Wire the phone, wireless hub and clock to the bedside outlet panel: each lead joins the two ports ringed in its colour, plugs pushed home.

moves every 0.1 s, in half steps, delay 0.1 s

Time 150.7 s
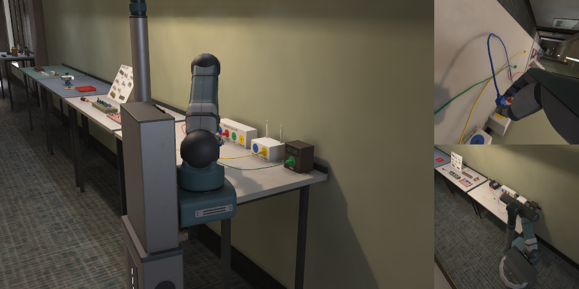C517 R502645731561559552428515568005t515533624i516561626m507545563e486546620

R571542554497514504500t502517495i503484494
R569548552499512504500t502518494i503482493
R569550552500510502500
R566542548500510500500m500501499
R562530543500508500500
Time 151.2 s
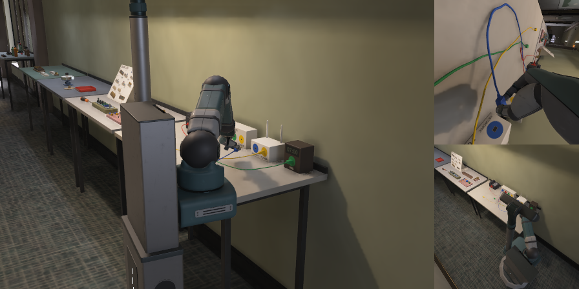C517 R522657746565563542436515575004t515533625i515561625m507545563e495566630

R551516534500506500500
R539508525500506500500
R531504520
R524502515502502500500t502515495i502485495
R513500508502502500500t502510497i502490497
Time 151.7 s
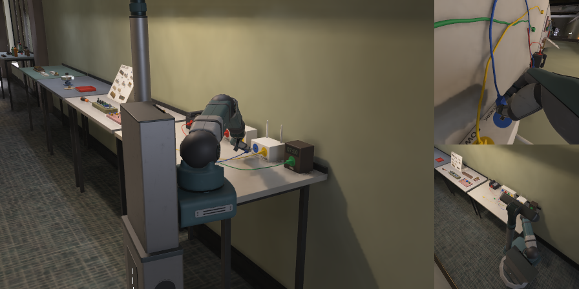C517 R534660754567564539440515579005t515533625i515561625m507546562e500583633

Rt501508498i501492498
hold
hold
R504500498 B501500501
R505500493 B503500505
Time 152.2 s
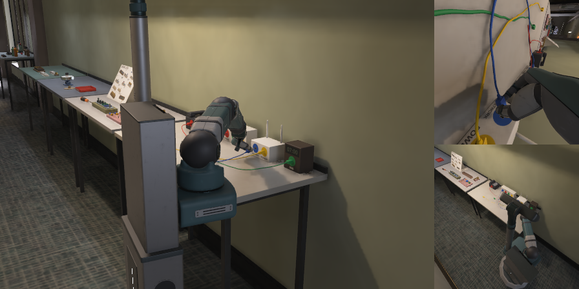C517 R535660754567563539441515579006t515533625i515561626m507546562e501586634

R505500489500502500500 B506500511
R502498488 B508500515
R504498487 B508500517
R510500487500502502500 B508500515
R517500488500504502500 B506500511
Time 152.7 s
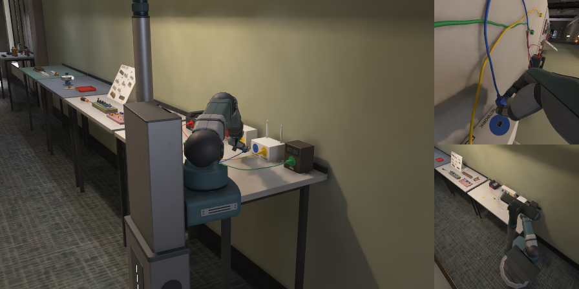C517 R530660756565564541438514577006t515533625i515561626m507546562e501582635

R525500489500504500500 B503500506
R527498491500504500500
R523498491500504500500
R519500494
R514500496
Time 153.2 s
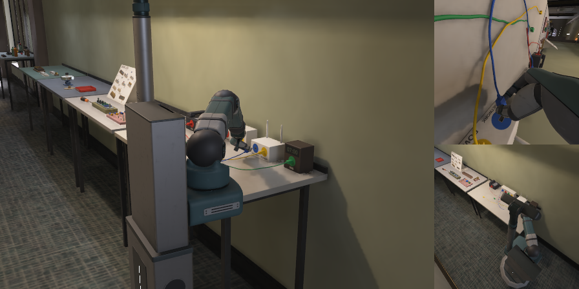C517 R534660754566564540439514578006t515533625i515561626m507546562e503580636

hold
R502500500500500500500
R500500500
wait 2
R502496502497506508500
R505494505494512517500
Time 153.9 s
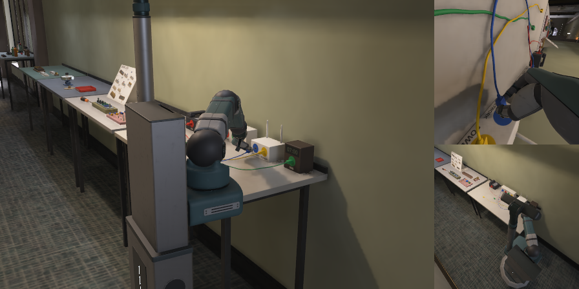C517 R535660754566564539440514578006t515533625i515561626m507546562e503580636

R507496507492512517500
R507496507494510513500
hold
R500498502500502502500
hold
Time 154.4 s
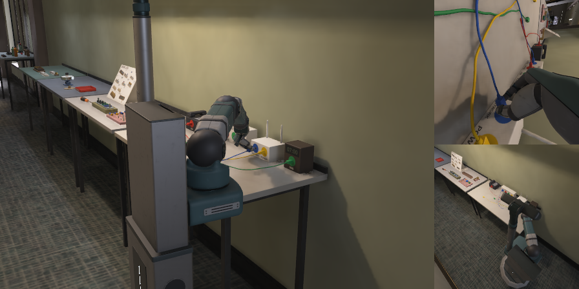C517 R536660755561573530446512583006t515533625i515561626m507546562e504585636

R500500500
hold
R500500500
R502502502
R504502501
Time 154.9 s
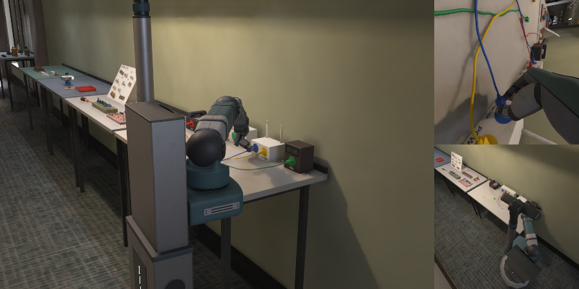C517 R536660756561573530446511583006t515533625i515561626m507546562e504585636

R506502503
R506500503
R506500503
R504498501
hold
